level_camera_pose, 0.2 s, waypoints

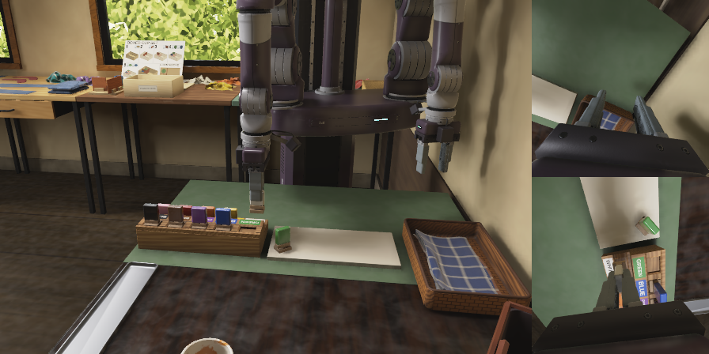R -21 411 956, 0 100 0, -14 0 -99, 12. L 424 379 1053, 0 100 0, 99 0 17, 50. Base. Camera 525, 0 36 93, 100 0 0
R495603489500600500486500401012 L606595513500600500599500517050 B500500500

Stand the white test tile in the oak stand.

R492608489500600499486499401009 L606595513500600500599500516050 B501500500
